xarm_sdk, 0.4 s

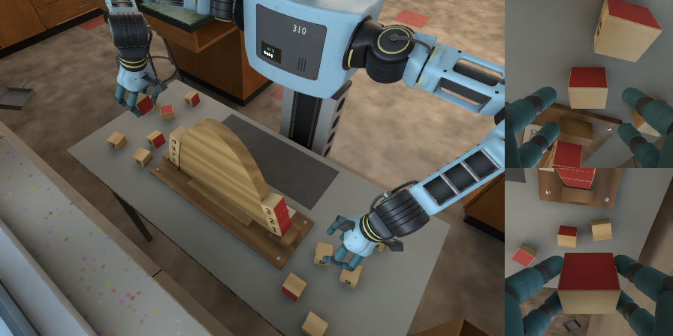R 414 -264 1007, 4 -25 -97, 99 13 1, 40, tips 18 -28 131, 19 28 131, -19 28 131, -19 -28 131. L 374 343 841, 12 -31 -94, 93 37 0, 56, tips 18 36 131, 19 -36 131, -19 -36 131, -19 36 131. Base. Camera 715 360 1520, -48 -38 -79, -61 79 -1
right.set_servo_cartesian([413.8, -264.0, 1007.5, 179.3, 14.4, 97.2])
right.set_gripper_position(304)
right.move_thumb(18.4, -27.9, 130.8)
right.move_index(18.6, 28.2, 131.2)
right.move_middle(-18.6, 28.1, 131.1)
right.move_ring(-18.6, -28.0, 131.1)
left.set_servo_cartesian([374.0, 342.9, 840.7, -180.0, 19.6, 111.5])
left.set_gripper_position(426)
left.move_thumb(18.5, 36.3, 130.7)
left.move_index(18.6, -35.9, 131.1)
left.move_middle(-18.6, -35.8, 131.1)
left.move_ring(-18.6, 35.9, 130.9)
base.move(0.0, 0.0, 0.0)

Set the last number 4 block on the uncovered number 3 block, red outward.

right.set_servo_cartesian([438.3, -158.7, 1084.9, 178.8, 10.7, 95.5])
right.set_gripper_position(192)
right.move_thumb(18.4, -20.1, 129.4)
right.move_index(18.6, 14.6, 127.8)
right.move_middle(-18.6, 15.1, 128.0)
right.move_ring(-18.6, -14.9, 127.8)
left.set_servo_cartesian([373.9, 343.2, 840.8, -180.0, 19.6, 111.5])
left.set_gripper_position(427)
left.move_thumb(18.5, 36.5, 130.8)
left.move_index(18.6, -36.3, 131.1)
left.move_middle(-18.6, -36.2, 131.1)
left.move_ring(-18.6, 36.3, 130.9)
base.move(0.2, 0.1, 0.0)
